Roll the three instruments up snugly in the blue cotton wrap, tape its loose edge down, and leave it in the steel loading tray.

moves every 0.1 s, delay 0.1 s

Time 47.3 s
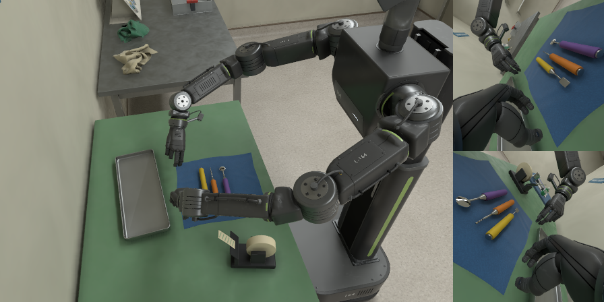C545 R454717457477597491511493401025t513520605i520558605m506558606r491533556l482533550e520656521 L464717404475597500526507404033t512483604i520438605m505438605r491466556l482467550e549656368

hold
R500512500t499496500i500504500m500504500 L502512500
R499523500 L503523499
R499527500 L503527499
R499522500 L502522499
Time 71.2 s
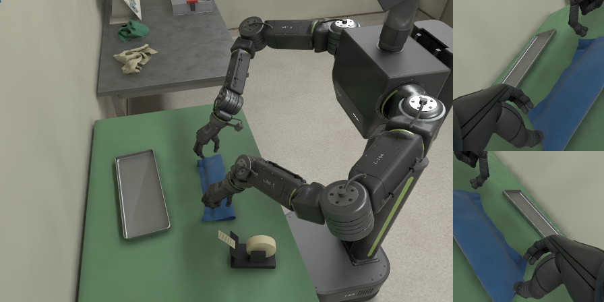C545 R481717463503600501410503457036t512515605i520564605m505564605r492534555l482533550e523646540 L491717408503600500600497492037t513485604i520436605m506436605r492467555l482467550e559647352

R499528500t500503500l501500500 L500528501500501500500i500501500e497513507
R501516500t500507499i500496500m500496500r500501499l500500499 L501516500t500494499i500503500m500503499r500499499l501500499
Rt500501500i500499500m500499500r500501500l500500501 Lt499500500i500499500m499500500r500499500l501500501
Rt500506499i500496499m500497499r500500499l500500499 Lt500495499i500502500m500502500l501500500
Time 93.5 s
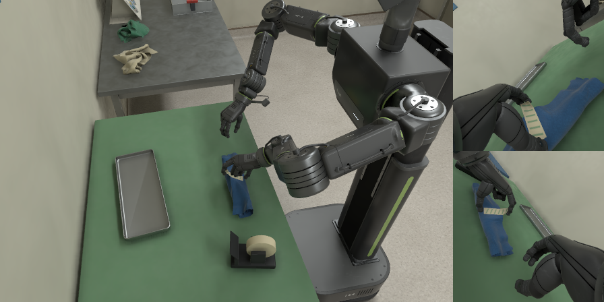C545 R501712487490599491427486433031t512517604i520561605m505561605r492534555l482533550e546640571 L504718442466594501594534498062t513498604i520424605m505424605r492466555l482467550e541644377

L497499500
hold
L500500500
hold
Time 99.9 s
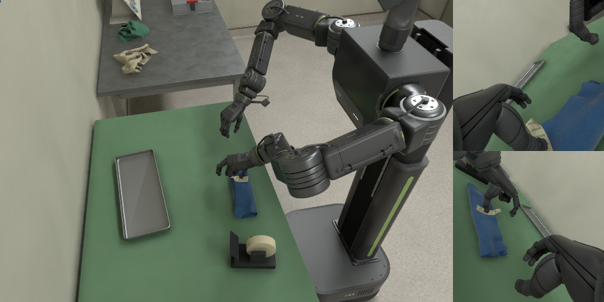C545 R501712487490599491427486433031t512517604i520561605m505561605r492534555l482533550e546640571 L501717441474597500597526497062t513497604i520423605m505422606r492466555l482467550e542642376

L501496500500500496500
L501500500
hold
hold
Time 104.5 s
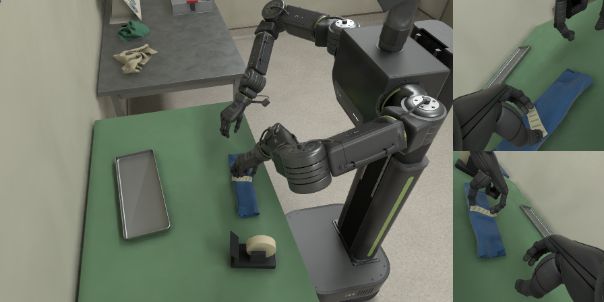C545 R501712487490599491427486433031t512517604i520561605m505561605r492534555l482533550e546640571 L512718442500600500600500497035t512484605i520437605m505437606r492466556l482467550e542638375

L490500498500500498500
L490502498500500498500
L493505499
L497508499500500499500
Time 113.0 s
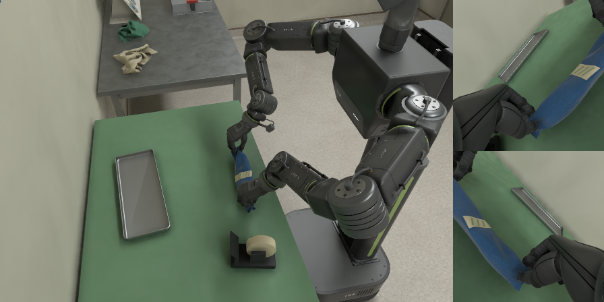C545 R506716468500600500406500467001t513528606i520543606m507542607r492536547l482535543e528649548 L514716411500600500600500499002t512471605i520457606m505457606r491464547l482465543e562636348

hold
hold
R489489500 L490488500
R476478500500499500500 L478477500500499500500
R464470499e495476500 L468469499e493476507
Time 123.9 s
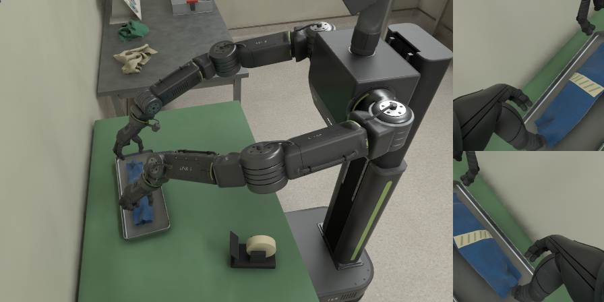C545 R415706459500600500411500454050t512508604i520571605m505571605r492534556l482533550e497645510 L433706404500600500599500512051t513492605i520429605m505429605r492466556l481466549e520637375

R524450515 L527450494e513462469
R531455524 L537455488
R536460531 L545460483
R540464535 L549464481
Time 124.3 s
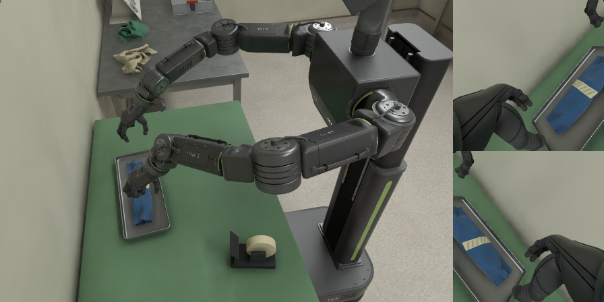C545 R424690466499600500411499454050t512508604i520571605m505571605r492534556l482533550e499635528 L443689401499600500599501512051t513492605i520429605m505429605r492466556l481466549e527624362

R539467534 L548467481
R528478524 L535478487
R515489512
hold
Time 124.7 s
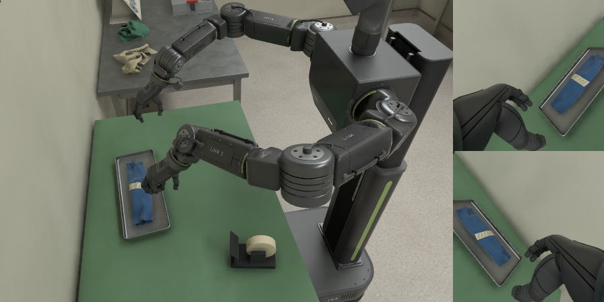C545 R435681475499600500411499454050t512508604i520571605m505571605r492534556l482533550e505630542 L456680396499600500599501512051t513492605i520429605m505429605r492466556l481466549e536618351

L501501499
hold
hold
hold
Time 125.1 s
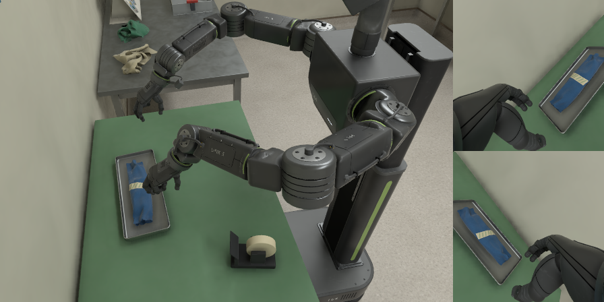C545 R435681475500600500411500454050t512508604i520571605m505571605r492534556l482533550e505630542 L456680396500600500599500512051t513492605i520429605m505429605r492466556l481466549e536618351

hold
hold
hold
hold
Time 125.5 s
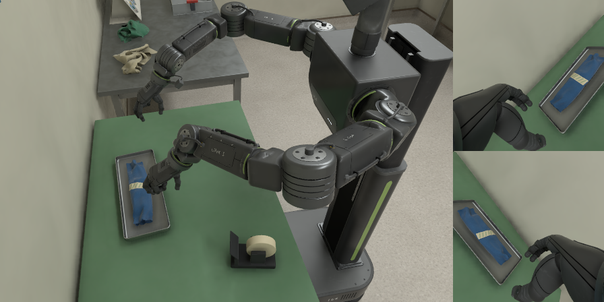C545 R435681475500600500411500454050t512508604i520571605m505571605r492534556l482533550e505630542 L456680396500600500599500512051t513492605i520429605m505429605r492466556l481466549e536618351

hold
hold
hold
hold
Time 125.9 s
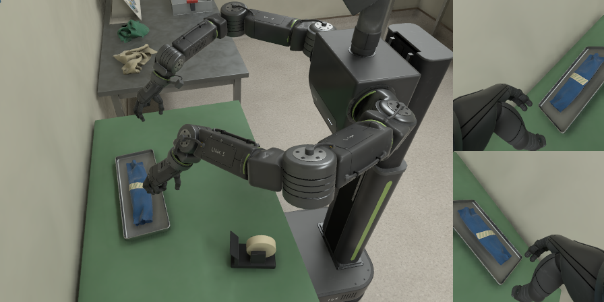C545 R435681475500600500411500454050t512508604i520571605m505571605r492534556l482533550e505630542 L456680396500600500599500512051t513492605i520429605m505429605r492466556l481466549e536618351

hold
hold
hold
hold
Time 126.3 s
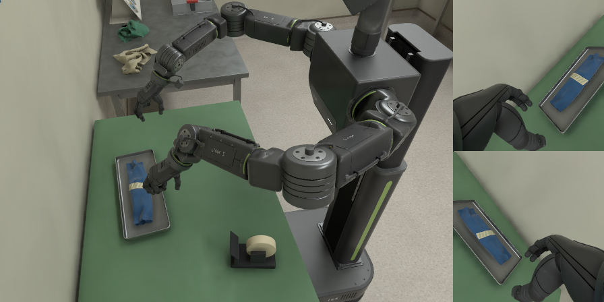C545 R435681475500600500411500454050t512508604i520571605m505571605r492534556l482533550e505630542 L456680396500600500599500512051t513492605i520429605m505429605r492466556l481466549e536618351

done
